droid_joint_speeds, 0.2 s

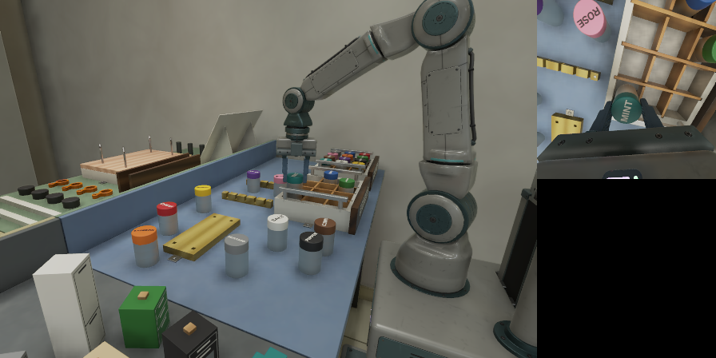R joints 21 4 8 118 -1 58 58, 430 -89 116, 0 0 -100, -95 -32 0, 48. Torso joints 366. Base. Camera 181 673 363, 38 -87 -30, -91 -41 2

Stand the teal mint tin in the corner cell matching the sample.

[-0.02, 0.15, -0.01, 0.18, -0.03, -0.33, 0.03, 0.66, 0.000, 0.000, 0.000, 0.00]
